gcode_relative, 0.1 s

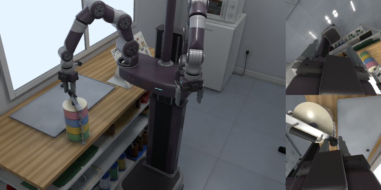R 372 -355 261, 0 1 -100, 15 -99 -1, 34. L 269 283 387, 1 0 -100, 71 -71 0, 94. Base. Camera 1352 652 1174, -72 -41 -56, -51 86 4

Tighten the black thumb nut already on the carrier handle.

T1 G91 G1 X-0.4 Y0.2 Z0.2 A0.0 B0.0 C-11.9 S20.7
